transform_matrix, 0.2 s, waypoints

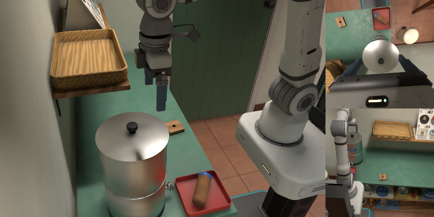R 526 37 437, 1 0 -100, 0 100 0, 110. Camera 664 576 797, -23 -77 -59, -96 27 2
matrix: -1.000 0.000 0.006 0.526 0.000 1.000 0.000 0.037 -0.006 0.000 -1.000 0.437; gripper: 0.110

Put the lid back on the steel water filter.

done
